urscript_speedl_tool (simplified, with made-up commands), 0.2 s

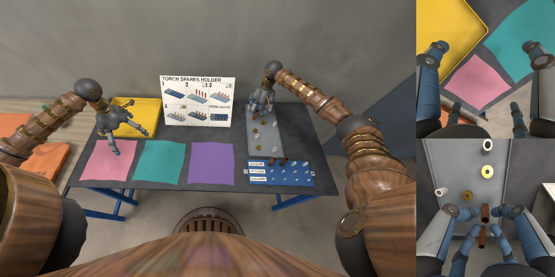R 306 758 658, 0 100 -1, -68 1 73, 39, tips 0 -30 179, 29 0 179, 0 30 179, -30 0 179. L -423 680 437, 0 100 0, 100 0 -3, 195, tips 0 110 179, 110 0 179, 0 -110 179, -110 0 179. Base. Camera 847, 0 86 51, 100 0 0

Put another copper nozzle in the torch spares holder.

right: speedl(in_tool([-0.001, -0.002, 0.095, 0.00, 0.00, 0.00]), a=5)
right: rq_move(203)
right: set_thumb([0.000, 0.000, 0.000])
right: set_index([0.000, 0.000, 0.000])
right: set_middle([0.000, 0.000, 0.000])
right: set_ring([0.000, 0.000, 0.000])
left: speedl(in_tool([0.000, 0.000, 0.000, 0.00, 0.00, 0.00]), a=5)
left: rq_move(0)
left: set_thumb([0.000, 0.000, 0.000])
left: set_index([0.000, 0.000, 0.000])
left: set_middle([0.000, 0.000, 0.000])
left: set_ring([0.000, 0.000, 0.000])
set_base([0.000, 0.000, 0.00])
